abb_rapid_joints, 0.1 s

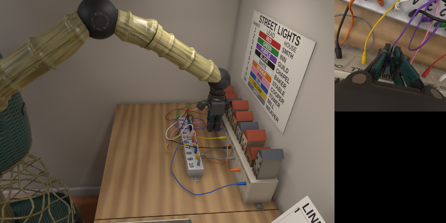R joints 123 -2 -3 68 5 -54 12, 945 -213 84, 3 1 -100, 25 97 1, 10. Torso joints 558. Base. Camera 483 -939 718, 27 79 -55, 95 -32 1
MoveAbsJ [123.2,-2.5,-2.9,68.2,5.1,-53.5,11.9], vmax, fine, tool0;
g_MoveTo 9.7;
Set_torso [558.0];
Set_base [0.0,0.0,0.0];

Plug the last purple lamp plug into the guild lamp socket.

MoveAbsJ [122.5,-2.3,-3.0,66.9,5.1,-53.9,11.9], vmax, fine, tool0;
g_MoveTo 0.4;
